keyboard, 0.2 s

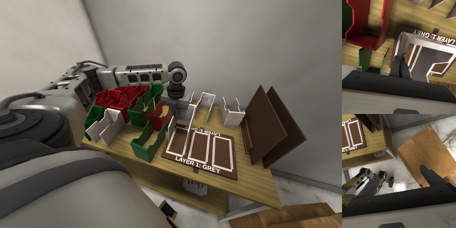R 425 233 -128, 11 92 37, 96 0 -29, 110. L 19 371 380, 0 100 0, 95 0 -31, 3. Base. Head 38 43. Camera 521, 0 68 73, 100 0 0

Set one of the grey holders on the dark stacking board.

L> d1 f9 w1 k1 x3
